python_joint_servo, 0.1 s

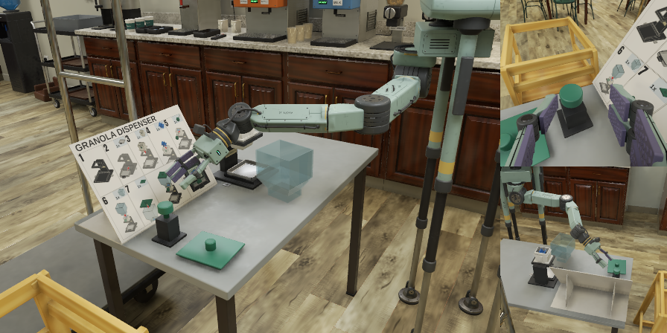R joints -75 88 91 74 144 53 -67, 849 542 160, 56 65 -51, 75 -66 0, 62. Torso joints 617. Base. Camera 375 1539 686, 24 -88 -42, -97 -25 -4
arm.servo_j([-1.314, 1.532, 1.596, 1.287, 2.508, 0.930, -1.164])
arm.gripper.move(0.062)
torso.move(0.617)
base.move(0.000, 0.000, 0.000)

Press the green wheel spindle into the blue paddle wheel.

arm.servo_j([-1.260, 1.524, 1.613, 1.154, 2.523, 0.894, -1.178])
torso.move(0.613)
